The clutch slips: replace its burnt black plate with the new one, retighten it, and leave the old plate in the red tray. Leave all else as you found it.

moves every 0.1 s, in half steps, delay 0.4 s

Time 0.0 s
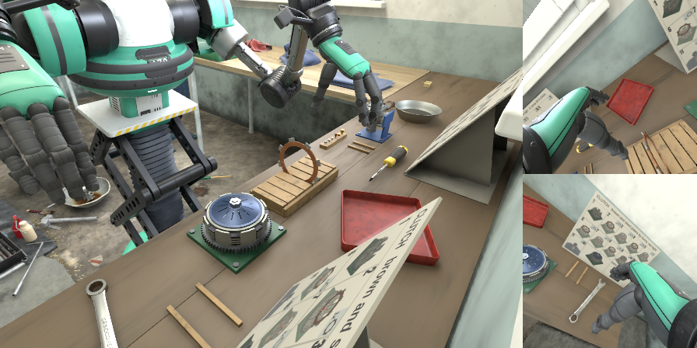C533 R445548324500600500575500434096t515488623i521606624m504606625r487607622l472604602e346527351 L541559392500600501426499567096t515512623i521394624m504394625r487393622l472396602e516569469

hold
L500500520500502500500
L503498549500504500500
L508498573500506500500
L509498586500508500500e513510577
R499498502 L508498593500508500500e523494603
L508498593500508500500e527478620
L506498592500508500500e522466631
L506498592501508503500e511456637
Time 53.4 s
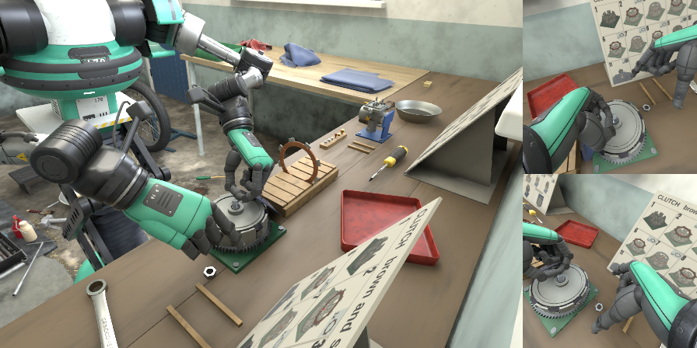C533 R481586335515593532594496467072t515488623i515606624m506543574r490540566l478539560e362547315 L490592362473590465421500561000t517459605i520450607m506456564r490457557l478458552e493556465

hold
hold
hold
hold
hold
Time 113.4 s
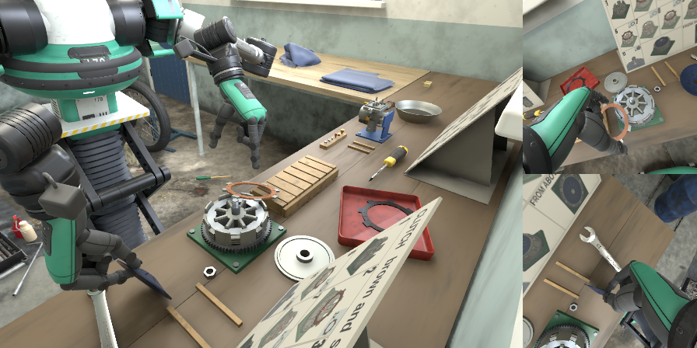C533 R456589321550574545451567444000t516542623i517554624m507545563r490543556l478542551e357542313 L488576381477597488417487554059t516504624i515403626m506456574r490460566l479461559e496548464

L433516458479512504500t501489492i501510491
L433518458479510504500t501490497i501510497
L434518456479510504500t501494499i501506499
L435518455483510504500i501505500
L436518451485510504500
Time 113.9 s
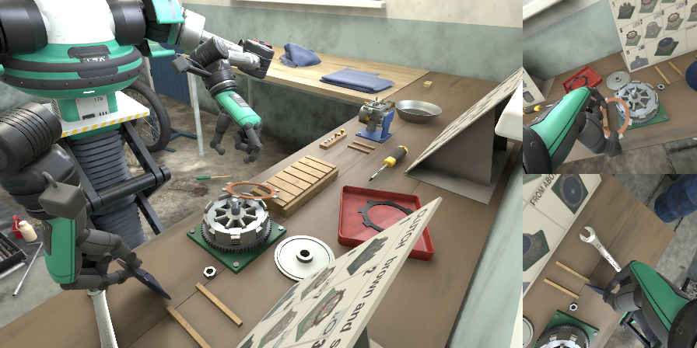C533 R456589321550574545451567444000t516542623i517554624m507545563r490543556l478542551e357542313 L487583386484596477415498552029t516484608i516422609m506456574r490460566l479461559e494551475

L439516445i500502500
L439516444t500498500
L442518442t499499499i500504499
L444518443489510511500t500499500i500501500e486464583
L446516444t500498499i500502499
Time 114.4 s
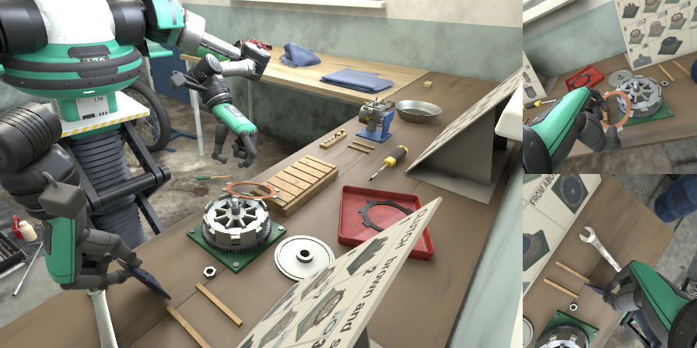C533 R456589321550574545451567444000t516542623i517554624m507545563r490543556l478542551e357542313 L486590389490595470414507550017t517476607i517431608m506456574r490460566l479461559e492554483

L447516445t501499500i500499500
L449508446i500499500
hold
hold
hold
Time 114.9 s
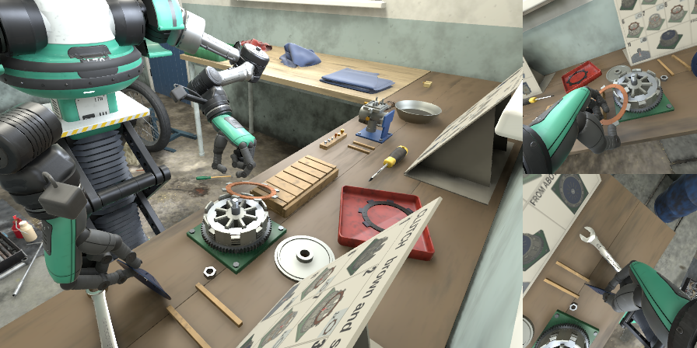C533 R456589321550574545451567444000t516542623i517554624m507545563r490543556l478542551e357542313 L485597389489595470414506550014t517474606i517433607m506456574r490460566l479461559e490556484

hold
L451500442
L451508442489508506500
L451510442
L453508443
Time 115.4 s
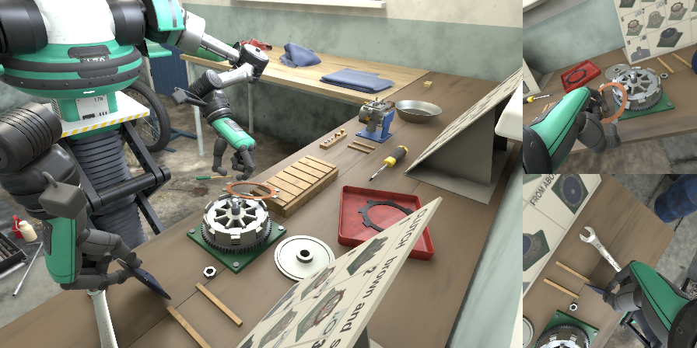C533 R456589321550574545451567444000t516542623i517554624m507545563r490543556l478542551e357542313 L485598389489595470414506550015t518474606i517432608m506456574r490460566l479461559e490556485

L453506443
L452502445
L454498445
hold
hold
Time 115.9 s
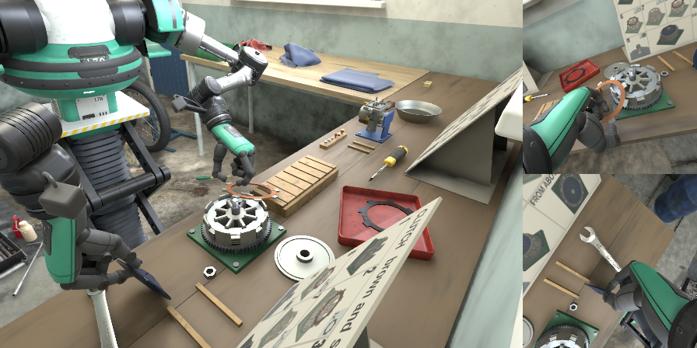C533 R456589321550574545451567444000t516542623i517554624m507545563r490543556l478542551e357542313 L485601388490595470414507550015t518474606i517432608m506456574r490460566l479461559e489558484

Lt500498500i500503500
Lt500495500i501505500
hold
Li501505500
Lt500498500i500505500
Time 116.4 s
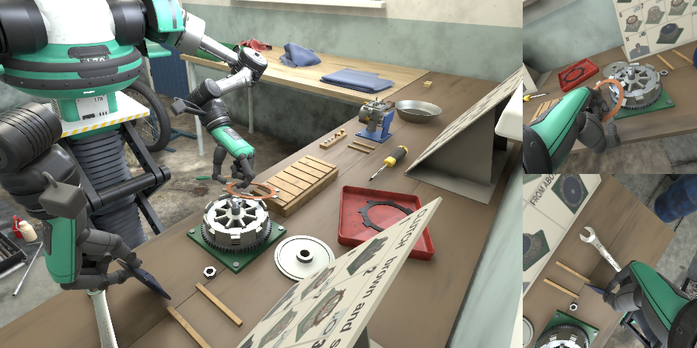C533 R456589321550574545451567444000t516542623i517554624m507545563r490543556l478542551e357542313 L484602388490595470414507550014t518474606i517432608m506456574r490460566l479461559e489558484

Li500505500
Lt500501500i500501500
Lt500500499i500502498m500500499r500499499
Lt500497498i500503497m501500497r500500497l501500497
Li500505498
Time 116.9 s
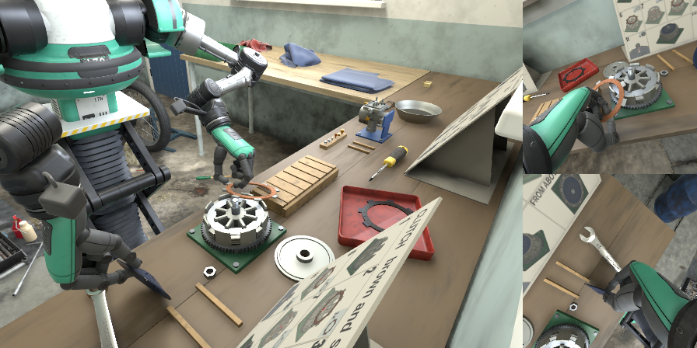C533 R456589321550574545451567444000t516542623i517554624m507545563r490543556l478542551e357542313 L484602388490595470414507550006t518469606i518439608m506456574r490460566l479461559e489558484

Lt500496499i501505499m500500497r500500497
Lt500496498i501506498m500500497r500500497l500500498
Li501506497m500500497l500500498
Lt500494497i501507497m500500497r500500497l501499498
L455492448i501508496m500500497r500499497l501499498
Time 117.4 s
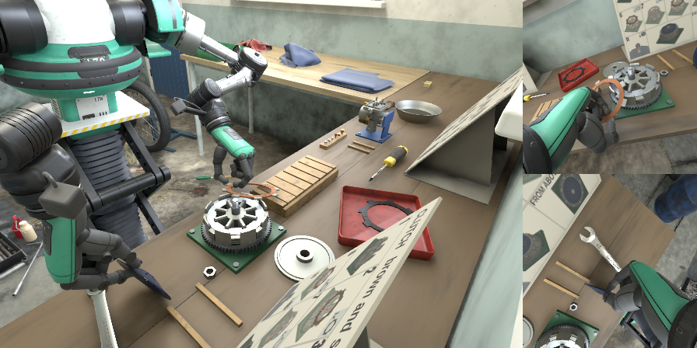C533 R456589321550574545451567444000t516542623i517554624m507545563r490543556l478542551e357542313 L484602388490595470414507550006t518469606i518439608m507456571r490460563l479461557e489558484

L455490448t500493496m500500497l500499498
L453486447m500500497r500499498l500500498
L453484447r500499498l500499498
L452482445490510509500
L452480445i502509495m500499499r500499498l500499499
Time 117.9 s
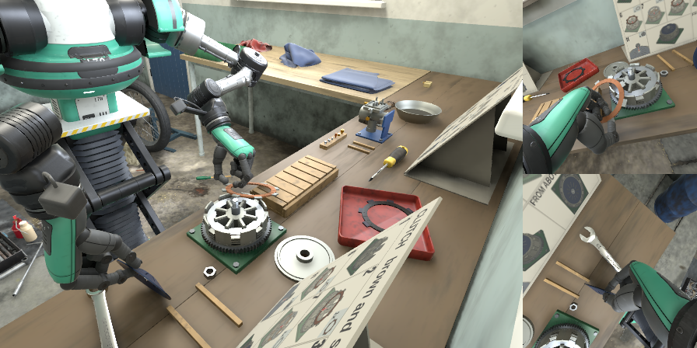C533 R456589321550574545451567444000t516542623i517554624m507545563r490543556l478542551e357542313 L484602388490595470414507550006t518469607i518440608m506456566r490459559l479460553e489558484

L449482446
L451484446
L452486445m500499499r499499499
hold
hold
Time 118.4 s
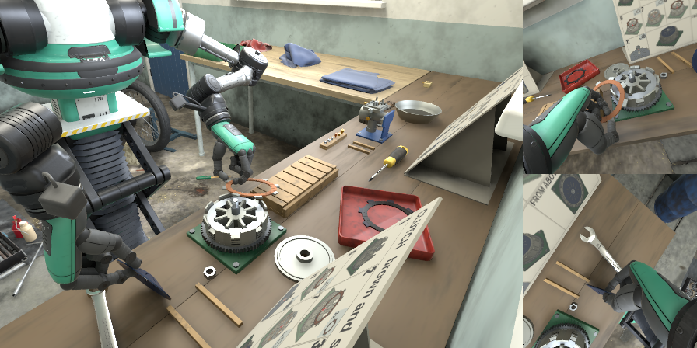C533 R456589321550574545451567444000t516542623i517554624m507545563r490543556l478542551e357542313 L484599388490595470414507550006t518468607i518439608m506456563r490458556l478459551e490558483

hold
hold
L449492446
L447492445
hold
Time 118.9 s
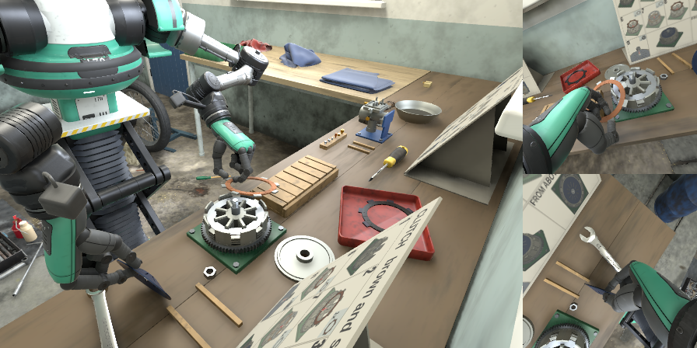C533 R456589321550574545451567444000t516542623i517554624m507545563r490543556l478542551e357542313 L485598388490595470414507550006t518468607i518439608m506455563r490458556l478459551e490557483

L450490444
hold
hold
L446474442491516505500
L441456440494522498500
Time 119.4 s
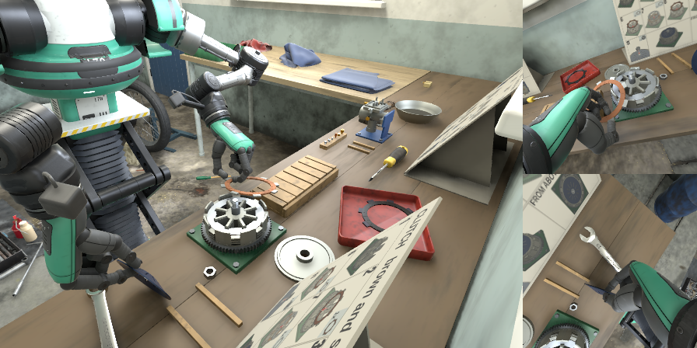C533 R456589321550574545451567444000t516542623i517554624m507545563r490543556l478542551e357542313 L484598388490595470414507550006t518468607i518439608m506455563r490458556l478459551e490557483

L438448432496524494500
L436450425498524495500
L439464413498524495500
L443482404498520495500
L447492399500518496500
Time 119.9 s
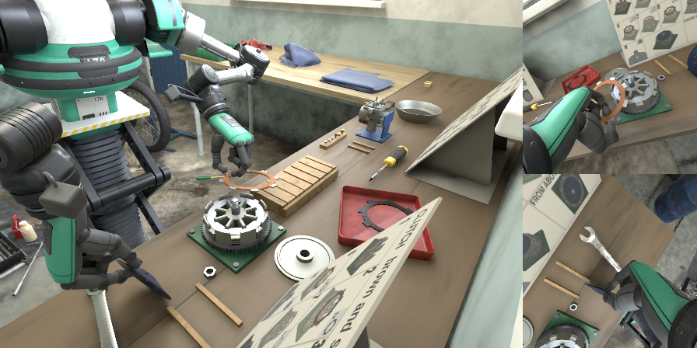C533 R456589321550574545451567444000t516542623i517554624m507545563r490543556l478542551e357542313 L484592387495597474417510555006t518468607i518439608m506455563r490458556l478459551e491556480

L455496402502516496500
L462508410501512498500
L469518419501510498500
L477526438
L481534453497504503500
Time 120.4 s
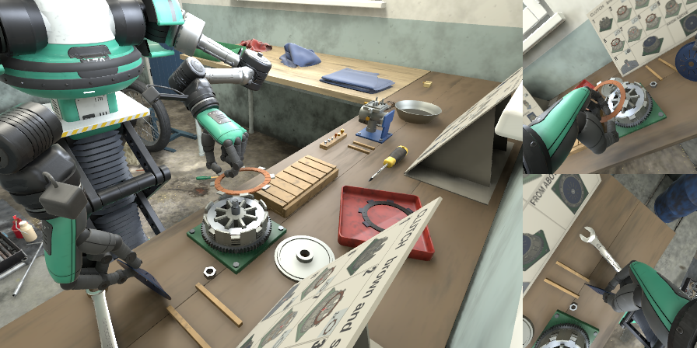C533 R456589321550574545451567444000t516542623i517554624m507545563r490543556l478542551e357542313 L482588376505598483424515563006t518468607i518439608m506455563r490458556l478459551e492558464

L482538462
L480536465
L482526466
hold
hold
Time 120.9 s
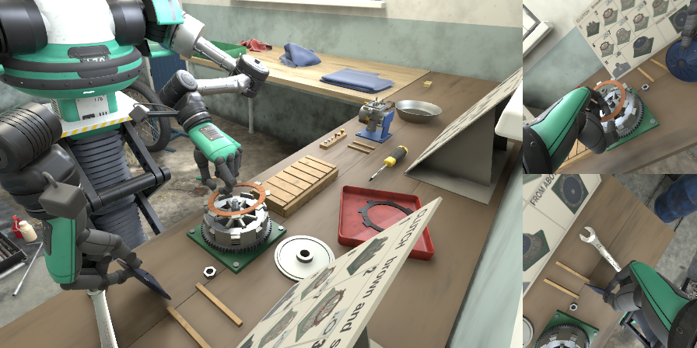C533 R456589321550574545451567444000t516542623i517554624m507545563r490543556l478542551e357542313 L481594370508598485427516566006t518468607i518439608m506455563r490458556l478459551e489561458

hold
L482508466495504507500
L480508465492504509500
L477510466491504511500e514482600
L477512466492504508500e514482595
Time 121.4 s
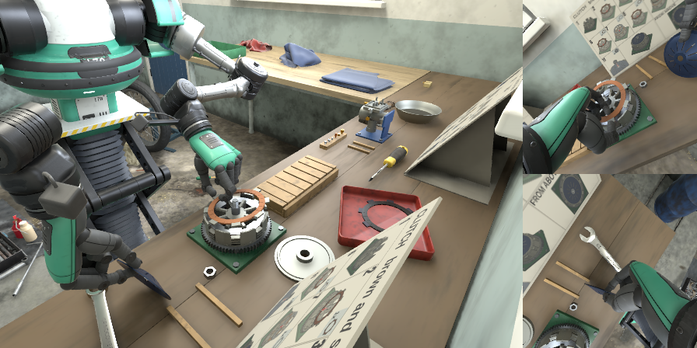C533 R456589321550574545451567444000t516542623i517554624m507545563r490543556l478542551e357542313 L480597370508598484427516566006t518468607i518439608m506455563r490458556l478459551e489562459

L478514465
L478514465
L480512465
hold
hold
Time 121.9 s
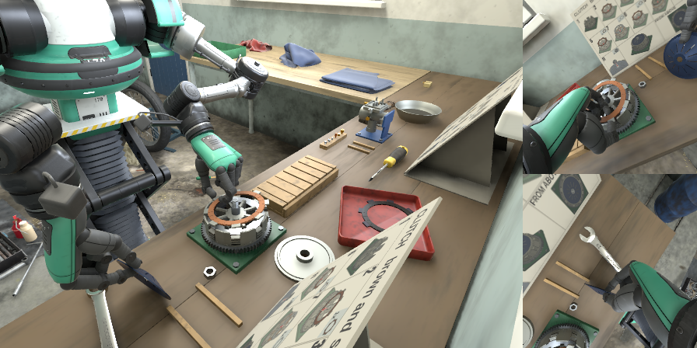C533 R456589321550574545451567444000t516542623i517554624m507545563r490543556l478542551e357542313 L480599370505598481426517565006t518468607i518439608m506455563r490458556l478459551e489562460

Lt500495497i501507496
Lt500498499i500502499
L479506467t500501500i500499500
Lt500502500
L477504466t500503501i500498500
